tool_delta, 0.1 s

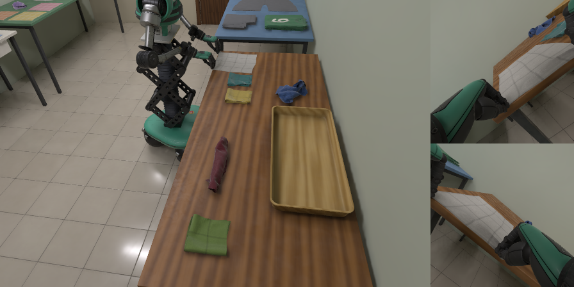R -52 887 1787, 41 91 -1, 91 -41 -3, 0, tips 12 46 123, 22 46 124, 4 52 126, -13 47 122, -28 49 109. L -16 886 2006, 40 91 -10, -88 41 23, 0, tips 14 -46 124, 23 -50 126, 5 -51 126, -13 -47 122, -28 -49 109. Base. Camera 1680, -2 66 75, 100 3 0

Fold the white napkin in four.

R500496500500500500500t503499500i499504500m500500499r500506500l500505500 L500503500500500500500t502498499i498503499m500502498r500496500l500496500 B500500500
